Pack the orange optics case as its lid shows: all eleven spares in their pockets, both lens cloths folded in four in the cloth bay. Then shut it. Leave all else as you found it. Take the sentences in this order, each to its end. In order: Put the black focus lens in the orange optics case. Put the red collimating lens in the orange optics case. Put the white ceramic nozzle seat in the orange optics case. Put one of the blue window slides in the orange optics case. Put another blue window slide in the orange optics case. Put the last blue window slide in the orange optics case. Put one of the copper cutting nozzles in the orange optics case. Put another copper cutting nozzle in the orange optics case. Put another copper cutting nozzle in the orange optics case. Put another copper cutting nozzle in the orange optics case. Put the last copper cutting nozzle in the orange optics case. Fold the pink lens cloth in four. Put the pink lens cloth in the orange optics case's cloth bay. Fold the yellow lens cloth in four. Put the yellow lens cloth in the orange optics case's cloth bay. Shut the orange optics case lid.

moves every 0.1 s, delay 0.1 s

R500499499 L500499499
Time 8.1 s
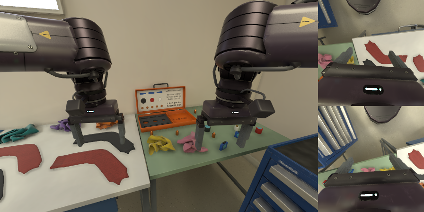C523 R540556320500600500400500492110e585493258 L456559327500600500400500492110e421492258 E496523

E495510
E482535
E464567
E448597
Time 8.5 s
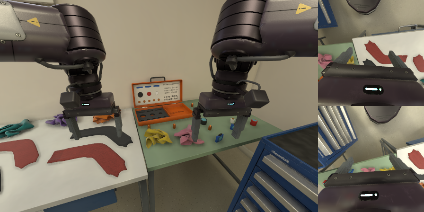C528 R537555322500600500401500488110e584491262 L452557326500600500401500488110e420490255 E493528

E439613
E440612
E451592
E469558
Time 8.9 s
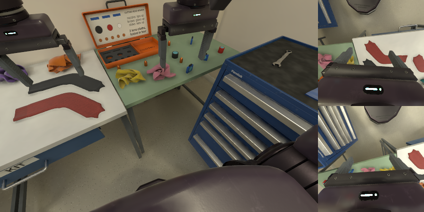C555 R513547334500600500407500464110e573484288 L430550317500600500407500464110e417483240 E479555

hold
hold
hold
hold
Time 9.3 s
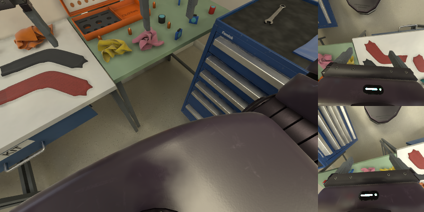C563 R505545338500600500410500457110e569482296 L424548313500600500410500457110e417481236 E474563

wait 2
R500500499500496500500 L499501498500504500500
R500499500500492500500 L497502497500508500500
R500499501500488500500 L496502495500512500500
R500498501500484500500 L495503495500516500500
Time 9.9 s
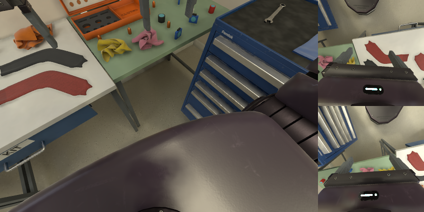C563 R505545338500600500413500451110e568482296 L423548313500600500408500462110e416481235 E474563

R500498501500482500500 L495503495501518500500
R500498501501482500500 L494503495501518500500
R500498501501483500500 L494503494500517500500
R500498502500483500500e495497496 L495503494500517500500
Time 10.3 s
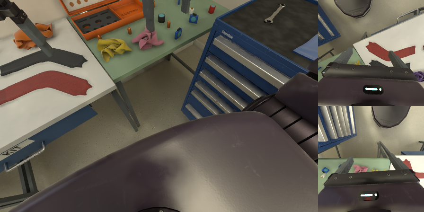C563 R505545339500600500428500430110e568481295 L421550311500600500401500487110e415481233 E474563

R500499502500483500500 L495503495500517500500
R500499502500482500500 L494503495500517500500e496502499
R500498502500482500500 L495503495500518500500e495502500
R500498502500483500500 L495504495500518500500e494503500
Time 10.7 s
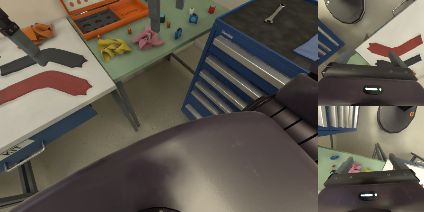C563 R505544340500600500450500414110e566480294 L418551309500600500401500514110e414481231 E474563

R500499501500483500500e497500503 L495503495500517501500e493504500
R500498501500483500500 L495503495500517501500
R500498502500483500500 L495503495500517500500
R500498502501483500500 L494503495500517500500
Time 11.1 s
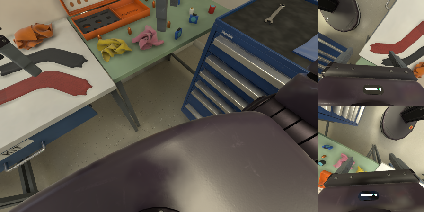C563 R504544342500600499478500403110e564479293 L416554307500600500410500543110e411482229 E474563

R501498501501482500500e498501502 L494503494500517500500
R501499501500482500500 L495503494500517500500e493504499
R500499502500483500500 L495503495500518500500
R500499502500483500500 L494504496500518500500
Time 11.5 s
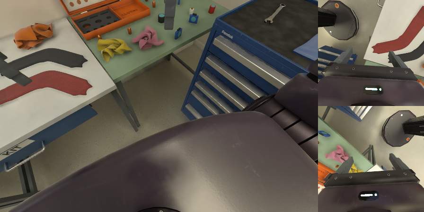C563 R504543343500600500505500400110e563479293 L413555305500600500425500566110e409483227 E474563

R501498502500483500500e497500502 L495503495500517500500e495503499
R500498501500483500500 L495503494500517500500e491505500
R500499502500483500500 L495503495500517500500
R500498502500482500500 L495503496500517500500
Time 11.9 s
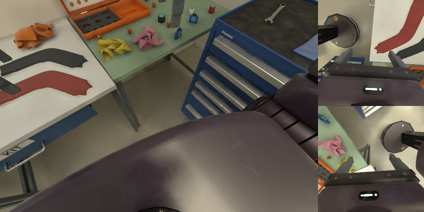C563 R504543344500600500531500405110e562478292 L410557304500600500445500584110e406484226 E474563

R501498501500482500500e497500501 L495503495501517500500e495503498
R501498501501483500500 L495503495501518500500e492506499
R500499502500483500500 L495503495500518500500e495504500
R500499502500483500500e496500502 L495503495500517500500
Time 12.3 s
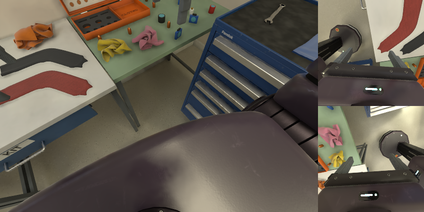C563 R504542345500600500553500415110e562478292 L408558302500600501467500594110e404486225 E474563

R501499502500483500500 L495503495500517501500
R501498502500483500500 L495503495500517501500e496503500
R501498502500483500500e496500502 L495502495500517500500e492506501
R500498501500482501500 L494503495500517500500
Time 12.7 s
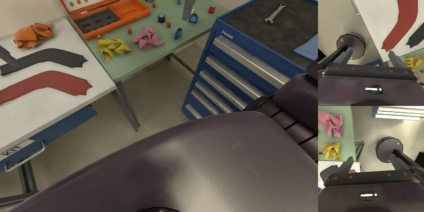C563 R504542346500600500574500432110e560477291 L406560300500600500493500600110e403486223 E474563

R500499502500482500500e498501504 L495503496500517500500
R501499502500483500500 L496502495500518500500
R501499501500483500500e496501504 L495502495500518500500
R500498501501483500500 L495503495500517500500e496504499
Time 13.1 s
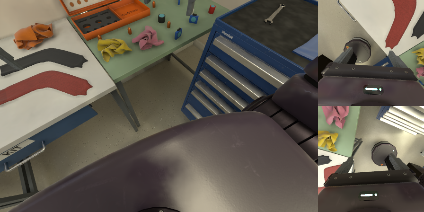C563 R504542348500600500589500455110e560478292 L403561299500600500520500598110e401487221 E474563

R500498502500483500500e496501504 L495503496500517500500e492507500
R500498502500483500500 L494503496500517500500
R500499502500483500500e497501505 L495503496500517500500
R501499501500482500500 L496503495500517501500
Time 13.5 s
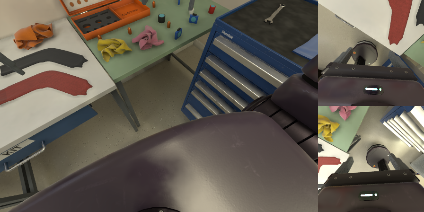C563 R504541349500600500598500480110e559478293 L401563297500600500545500589110e399489221 E474563

R502499501500482500500e497501504 L495502495500517501500e496504498
R501498502500483500500 L495502495501518500500e492507499
R500499502500483500500e496501504 L495503495500518500500e494506499
R500499502500483500500 L495503495500517500500e498502499
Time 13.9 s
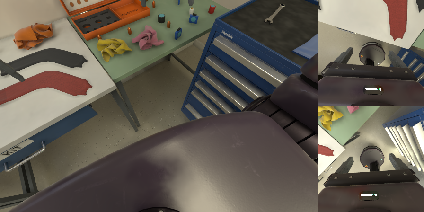C563 R504540350500600500599500511110e557478294 L398564295500600501570499571110e397491218 E474563

R501498502500483500500e497501504 L495503495500517500500
R501498501500483500500 L495503495500517500500
R501499501500486500500 L496502497500513500500
R501499501501490500500e498502504 L498501498500509500500
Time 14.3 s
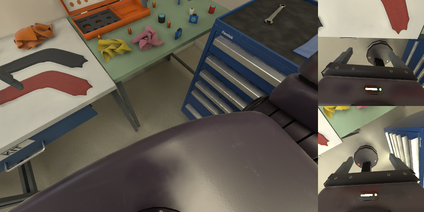C563 R504540351500600500593500536110e556478294 L395566293500600500586500551110e397491217 E474563

L499500498500505500500
R501500500500499501500
L501499499
hold
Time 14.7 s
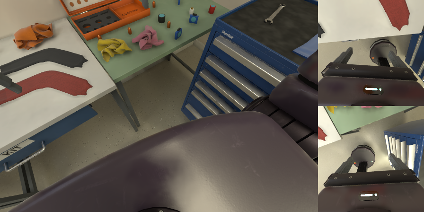C563 R504540351500600500591500542110e557478295 L395566293501600500589500545110e397491217 E474563

hold
hold
R502499498 L501499499
L502499498
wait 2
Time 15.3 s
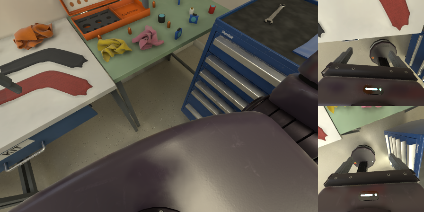C563 R504540351500600500591500542110e557478295 L395566293500600500589500545110e397491217 E474563

hold
L501498500
R501495499e496495501 L501494500e498497503
R501487499e496487501 L501487499e498489502
R501479499e495481500 L501480499e500481502
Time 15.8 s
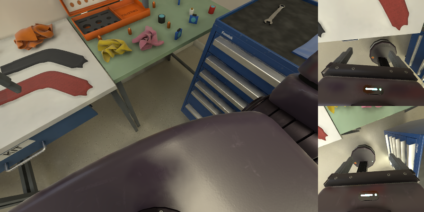C563 R504540351500600500591500542110e557479295 L395566293501600500589499545110e397492216 E474563

R501474499e492478499 L501474499e502478502
R501476499e494479500 L501475499e501479502
R501479499e496480501 L501478499e501479502
R501481499e497481502 L501481499e500480502
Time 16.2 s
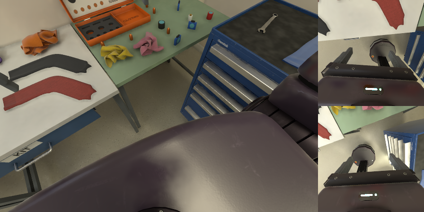C563 R504538351500600500591500542110e556478294 L395564293500600500589500545110e397491217 E474563

R501481499e498481503 L501482500e499481502
R501486499e502483506 L501486499e497483502
Re502490506 Le498491502
hold
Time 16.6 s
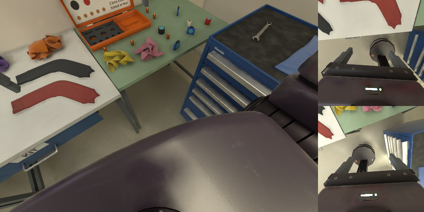C563 R504539351500600500591500542110e557479294 L395566293501600500589499545110e397492217 E474563

hold
hold
R502499499500500500500
R502499499
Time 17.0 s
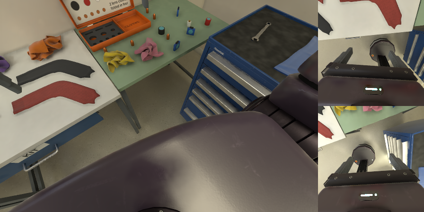C563 R504540351500600500591500542110e557478295 L395566293501600500589500545110e396492216 E474563

R501499499 B505496502
B513490506
B522484511
B530478514
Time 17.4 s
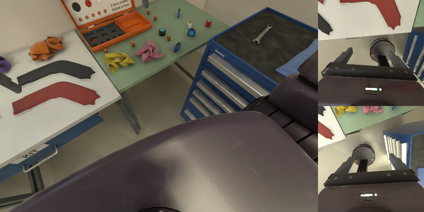C563 R504539352500600501591500542110e557478295 L395566293501600500589499545110e396492217 E474563

B538472517
B543468520
B547466522
B549465523
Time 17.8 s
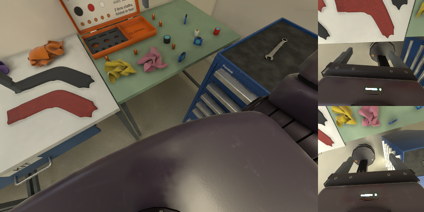C563 R504540352500600500591500542110e556478292 L395566293500600500589500545110e396491215 E474563

B550464524
B550464524
B549465522
B545467520
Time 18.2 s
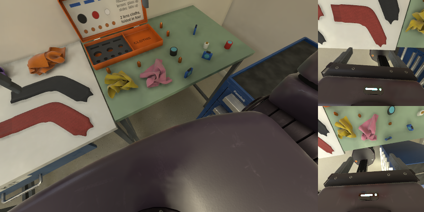C563 R504540351500600500591500542110e557478291 L395566293500600500589500545110e396491214 E474563

B539471519
B533475516
B526480512
B518487509
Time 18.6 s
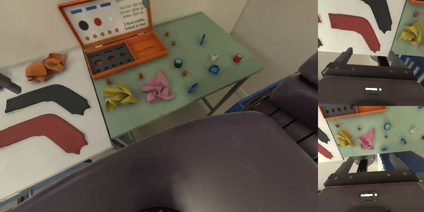C563 R504540351500600500591500542110e557478292 L395566292500600500589500545110e396491214 E474563

B510493505
hold
hold
hold
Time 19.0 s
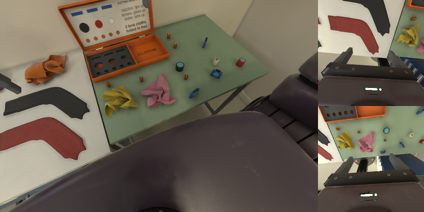C563 R504540351500600500591500542110e557478294 L395566292500600500589500545110e396491215 E474563

hold
hold
E502498
E516484
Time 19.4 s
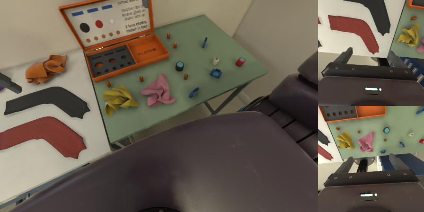C563 R504540351500600500591500542110e557478294 L395566293501600500589500545110e396491217 E474563

E539461
E556445
E553447
hold
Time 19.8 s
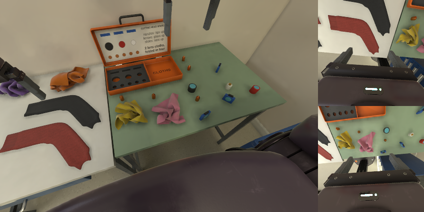C554 R522542346500600500596500527110e565480282 L405568306500600500595500530110e394493231 E484554

hold
hold
R501499498
hold
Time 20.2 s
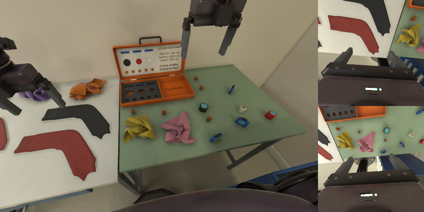C549 R531543342500600500598500518110e569481275 L411569312500600500598500522110e394495238 E488549

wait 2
R501499499 L501498499
R501494499e498495502 L501493499e501494502
R501487499e499487502 L501486499e500487502
R500480499e498481502 L501480498e500481502
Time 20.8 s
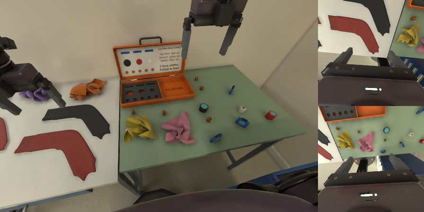C549 R532543342500600500598500518110e569481274 L411569312501600500598500522110e394494238 E488549

R501475498e495479501 L500476498e502478502
R501474498e493478501 L500474499e503477502
R500478499e496479502 L501477499e502479503
R501479500e497480502 L501479499e501479503
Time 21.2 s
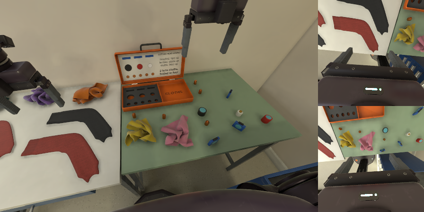C549 R531541342500600500598500518110e567481274 L411568312500600500598500522110e395494238 E488549

R501480499e498480502 L501480499e501480503
R501481499e499481502 L501480499e500480503
R501479499e498480502 L501479499e501480502
R501480499e499480503 L501480499e501480502
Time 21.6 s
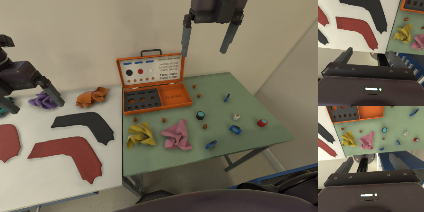C549 R531541342500600500598500518110e567481274 L411568312500600500598500522110e395494238 E488549

R501480498e499480502 L501480499e501480503
R501482499e501481503 L501482499e499481503
R501488499e504484505 L501487499e498484503
hold
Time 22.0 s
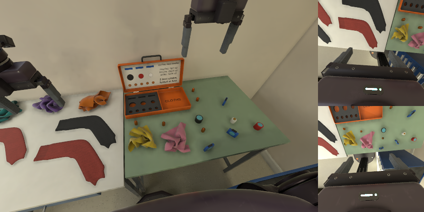C549 R531542342500600500598500518110e569480275 L411568313501600500598499522110e394494238 E488549

hold
hold
hold
hold
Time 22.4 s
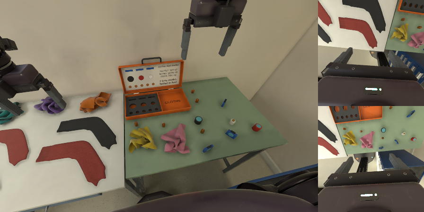C549 R531543342500600500598500518110e569482275 L411569312501600500598500522110e394495238 E488549

B500500502
B500500512
B500500528
B500500545
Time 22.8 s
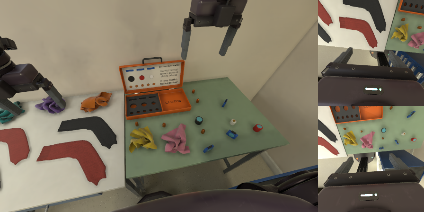C549 R531543342500600500598500518110e569481275 L411569312500600500598500522110e394495238 E488549

B500500555
B500500559
B500500555
L501499498 B500500544
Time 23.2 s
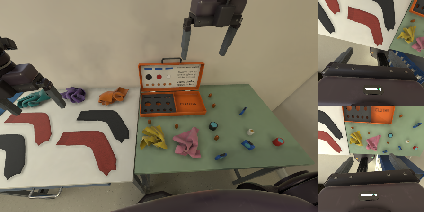C549 R531543342500600500598500518110e569481274 L411569312501600500598500522110e394495238 E488549

B500500527
hold
hold
hold
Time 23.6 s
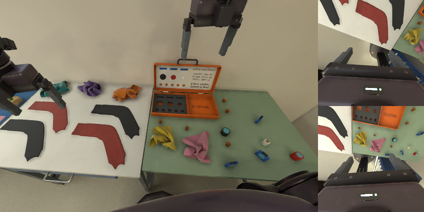C549 R532543342500600500598500518110e570481275 L411569312501600500598499522110e394495238 E488549

R501499499
hold
hold
hold
